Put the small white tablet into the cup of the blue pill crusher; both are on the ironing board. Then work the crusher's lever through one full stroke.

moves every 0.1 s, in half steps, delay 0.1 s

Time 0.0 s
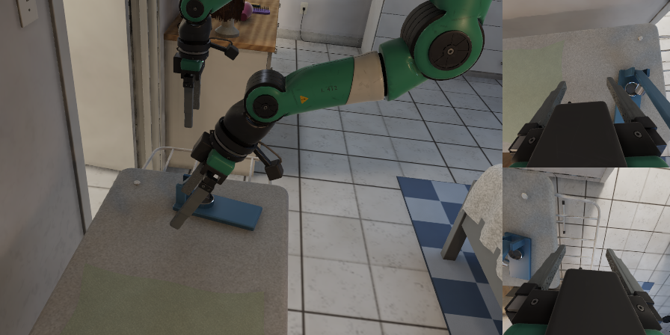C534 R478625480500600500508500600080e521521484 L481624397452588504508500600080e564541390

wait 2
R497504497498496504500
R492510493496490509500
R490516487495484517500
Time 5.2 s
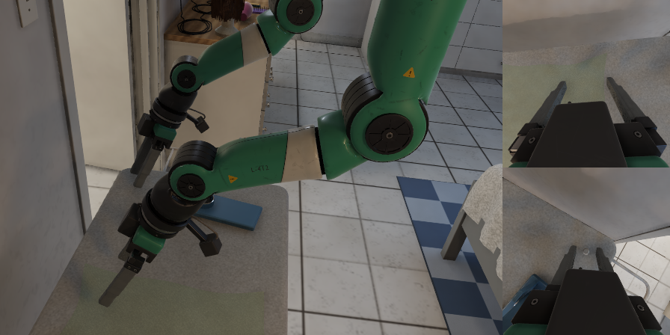C534 R452646443460591486467500594030e523551458 L459639369452588504508500600080e542556362

R500510500
hold
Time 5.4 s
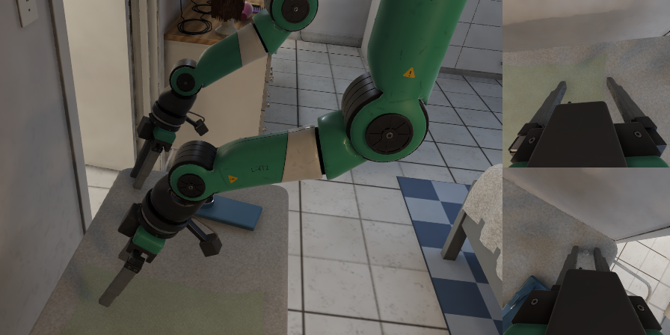C534 R452646442460591486467500594030e522551458 L459639369452588504508500600080e542556362

R500502500
R500500500500500500480
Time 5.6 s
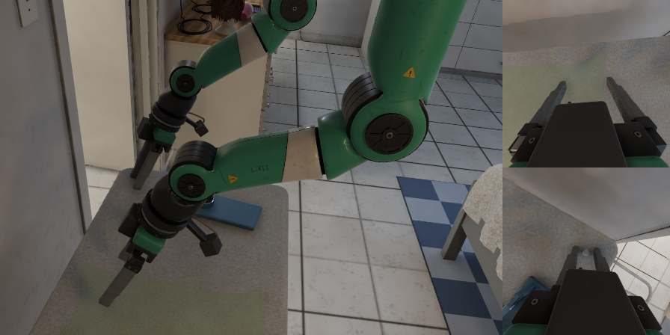C534 R452647442460591486467500594030e522550458 L459639369452588504508500600080e542556362

hold
hold
hold
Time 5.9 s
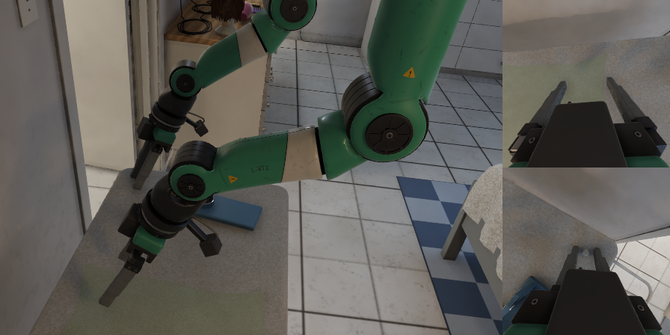C534 R452647442460591486467500594022e522550458 L459639369452588504508500600080e542556362

hold
hold
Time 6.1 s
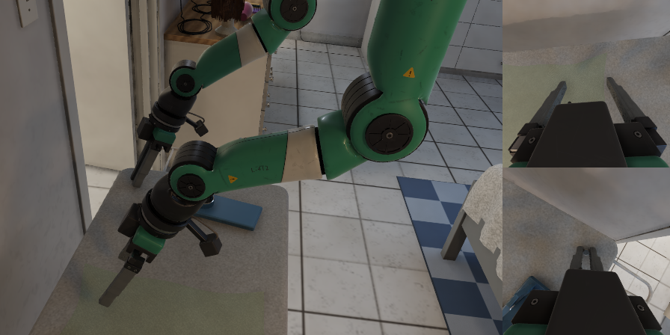C534 R452647442460591486467500594013e522550458 L459639369452588504508500600080e542556362

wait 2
R510486502499498502500
R526472506498494506500
R558462513495486511500
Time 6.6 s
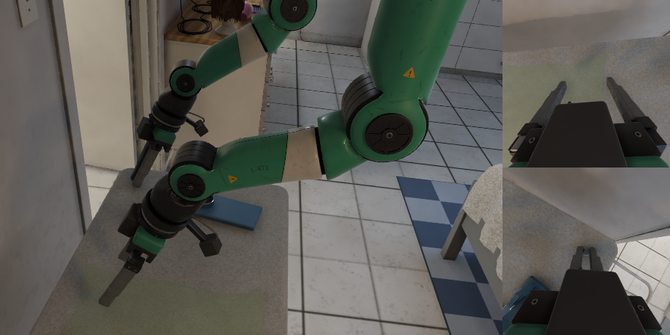C534 R452646442460590486467500594013e523551458 L459639369452588504508500600080e542556362

R585458515492480519500
R611462513490472524500
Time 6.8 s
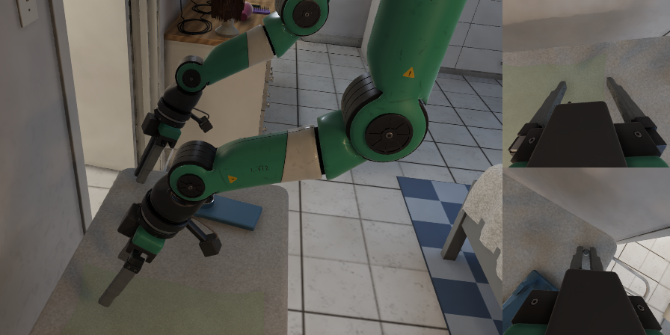C534 R455644443459590484464500593013e530554459 L459639369452588504508500600080e542556362

R628468504486468529500
R635474492484466530500
